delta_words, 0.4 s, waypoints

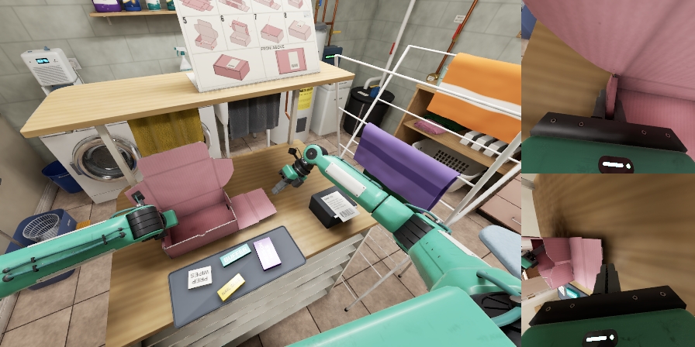R 59 592 550, -65 75 -11, 64 62 46, 2. L -332 609 405, -20 82 53, 90 -6 43, 9. Base. Camera 636, 0 67 74, 100 0 0

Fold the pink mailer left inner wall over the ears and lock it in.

R left 2 down 22 near 1 tipaway 0 open 4 L left 2 down 5 away 2 tipaway 1 close 5 B500500500
